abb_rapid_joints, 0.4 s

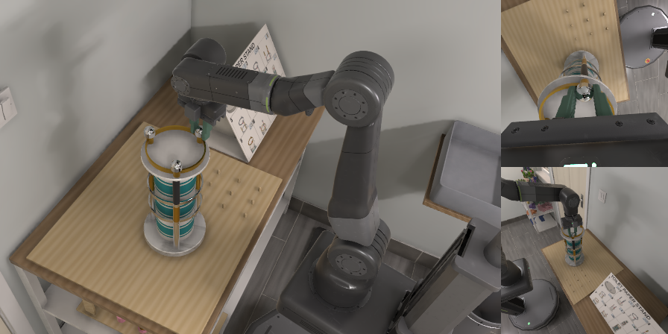R joints -6 23 81 0 75 -81, 528 -16 1150, 1 0 -100, -100 5 -1, 26. Torso joints 515. Base. Camera 39 702 2066, 27 -58 -76, -83 -54 11
MoveAbsJ [-6.1,23.3,80.8,-0.2,75.4,-80.9], vmax, fine, tool0;
g_MoveTo 25.8;
Set_torso [514.9];
Set_base [0.0,0.0,0.0];

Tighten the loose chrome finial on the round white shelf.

MoveAbsJ [-6.0,23.5,80.7,0.1,75.8,-26.4], vmax, fine, tool0;
g_MoveTo 0.0;
Set_base [-0.1,0.0,0.0];
